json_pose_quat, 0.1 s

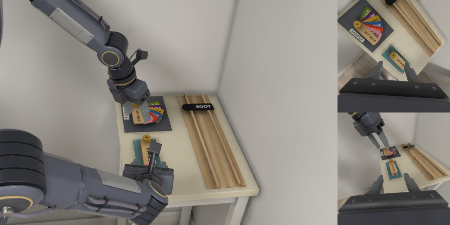R 506 172 130, -2 90 -45, 100 2 0, 60. L 452 362 140, 31 13 -94, 78 -60 17, 60. Base. Camera 525 -518 825, 1 80 -61, 99 6 10
{"right": {"position": [0.506, 0.172, 0.130], "rotation": [0.378, -0.595, -0.608, -0.367], "gripper": 0.060}, "left": {"position": [0.452, 0.362, 0.140], "rotation": [0.013, 0.878, 0.447, 0.169], "gripper": 0.060}, "base": [0.000, 0.000, 0.000]}

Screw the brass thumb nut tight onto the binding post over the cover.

{"right": {"rotation": [0.378, -0.594, -0.608, -0.366]}, "left": {"position": [0.451, 0.362, 0.142], "rotation": [0.013, 0.878, 0.447, 0.171]}}
